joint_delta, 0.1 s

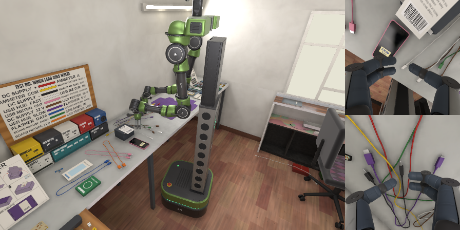R joints -9 5 77 -27 -53 -131, 540 -186 848, -2 4 -100, -87 49 4, 21, tips 0 -20 130, 12 19 130, -12 19 130. L joints 10 -14 110 37 -88 103, 385 210 924, -3 3 -100, 36 -93 -4, 23, tips 0 21 129, 12 -20 131, -12 -20 131. Torso joints 787. Base. Camera -265 1282 1757, 28 -82 -50, -94 -34 2

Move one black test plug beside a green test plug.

R501503476492517514495t500503498i500497500m500497499 L500500499500501500501t500500500i500499500m500500500 B500500500
